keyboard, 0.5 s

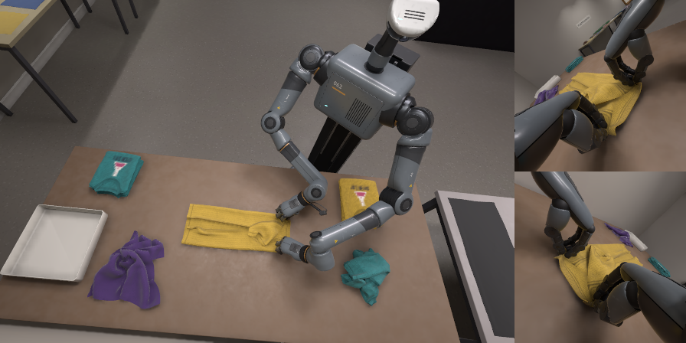R 211 1067 363, -8 100 -3, -93 -8 -35, 0, tips 18 43 120, 25 59 124, 6 59 124, -13 55 121. L 204 1067 228, -8 100 5, 87 9 -48, 0, tips 18 -43 121, 25 -58 125, 6 -58 124, -13 -54 121. Base. Camera 1085, 6 87 49, 100 -7 0

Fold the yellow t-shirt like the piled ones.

R> d1 r12 s1 thumb 0 1 0 middle 0 -2 -1 ring 0 -2 0 L> d1 r12 thumb 0 -1 -1 index 0 1 -1 middle 0 2 0 ring 0 2 0
